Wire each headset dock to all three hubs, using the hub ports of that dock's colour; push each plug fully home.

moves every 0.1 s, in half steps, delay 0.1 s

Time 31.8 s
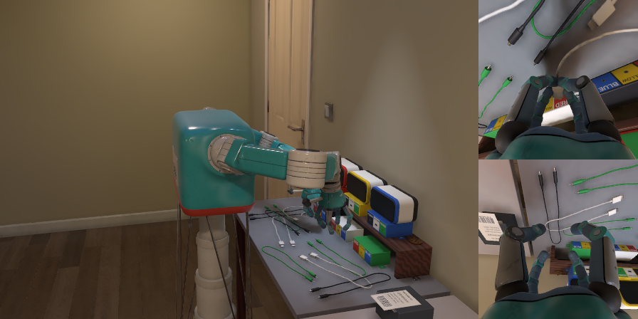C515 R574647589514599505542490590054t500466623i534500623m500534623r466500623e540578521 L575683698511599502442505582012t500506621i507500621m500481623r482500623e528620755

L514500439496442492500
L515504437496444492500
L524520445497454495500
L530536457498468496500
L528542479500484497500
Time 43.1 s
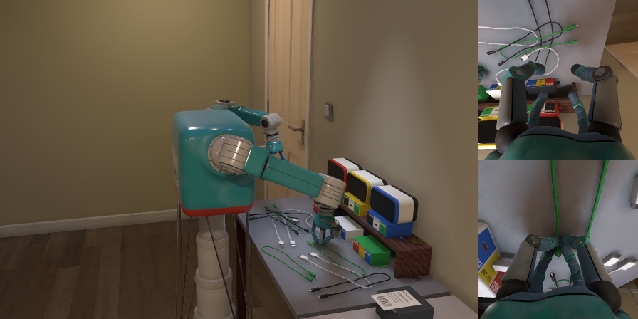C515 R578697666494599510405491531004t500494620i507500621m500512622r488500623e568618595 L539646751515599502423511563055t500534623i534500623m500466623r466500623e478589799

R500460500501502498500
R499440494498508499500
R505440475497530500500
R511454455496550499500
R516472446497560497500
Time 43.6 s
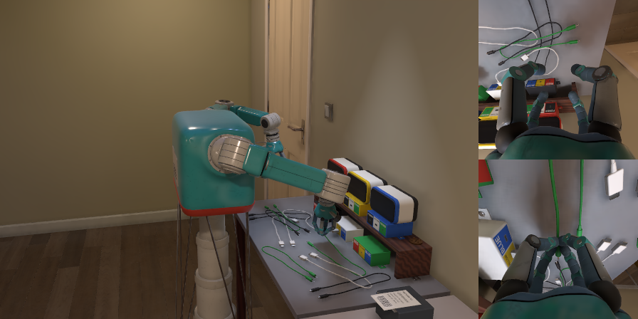C515 R579685661497600509414493551004t500494620i507500621m500512622r488500623e571612587 L539646751515599501423511563055t500534623i534500623m500466623r466500623e478589799

R516486446497562497500
R513494449498562499500
R514496452498562499500
R512498453498562499500
R511498455498562499500
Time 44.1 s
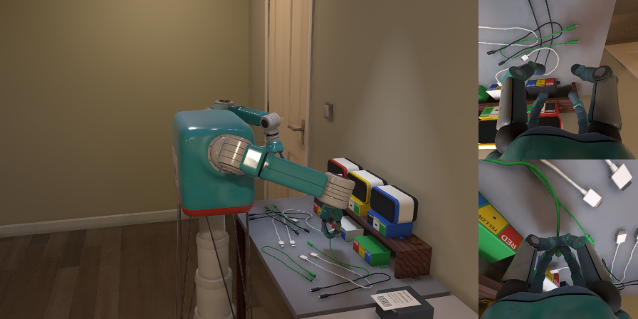C515 R584684648503600507456495590004t500494620i507500621m500512622r488500623e570612575 L539646751515599502423511563055t500534623i534500623m500466623r466500623e478589799

R514498455500562497500
R514498455501562496500e492498462
R512498453501560496500
R515498450504560495500
R516502446505562497500
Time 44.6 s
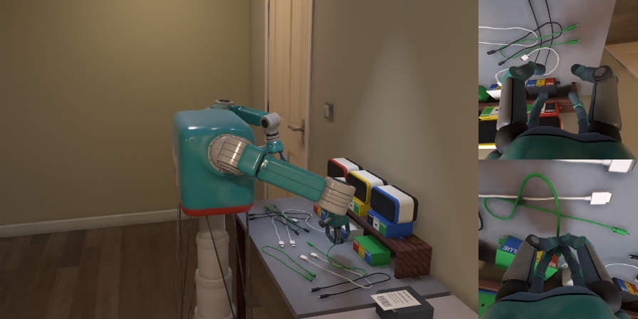C515 R588684635510599505512494599004t500494620i507500621m500512622r488500623e567613564 L539646751515599502423511563055t500534623i534500623m500466623r466500623e478588799

R521506445504560495500
R529520449504550495500
R534534458503538497500
R532540477501522498500
R525538497
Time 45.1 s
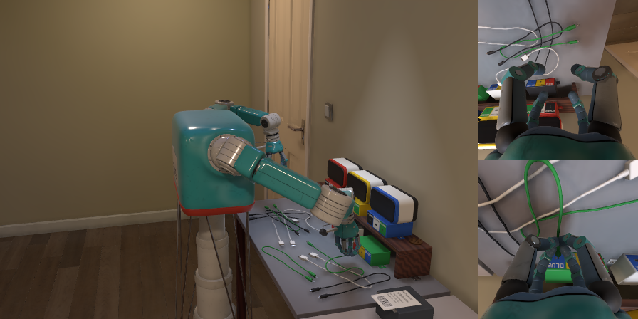C515 R596691623514599503551490586004t500494620i507500621m500512622r488500623e563617557 L539646751515599502423511563055t500534623i534500623m500466623r466500623e478589799

R512524504
hold
hold
hold
R512494502502500501500
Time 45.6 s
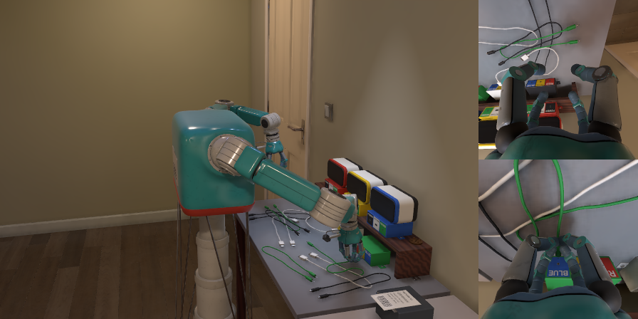C515 R598694624515599503551490586004t500494620i507500621m500512622r488500623e563619559 L539646751515599502423511563055t500534623i534500623m500466623r466500623e478589799

R522492505
R519494505
R512500504
R509502502
R506500502
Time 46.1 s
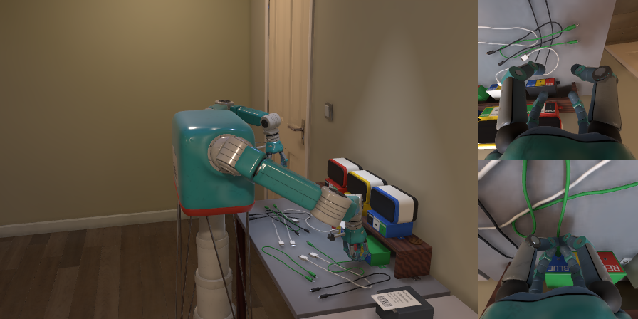C515 R602694625514599503551490586004t500494620i507500621m500512622r488500623e564619561 L539646751515599502423511563055t500534623i534500623m500466623r466500623e478589799

R509496502
R510492503
R513490503
R516490505503500500500
R519490505
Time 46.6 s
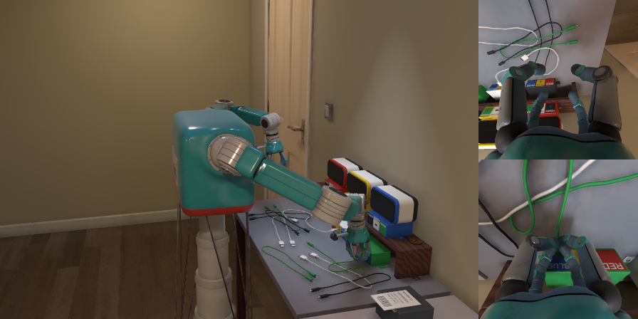C515 R605694625512599503551491585004t500494620i507500621m500512623r488500623e565618563 L539646751515599502423511563055t500534623i534500623m500466623r466500623e478589799

R521490506
R521490506
R521490506
R522490505500500500500
R521488506499500504500
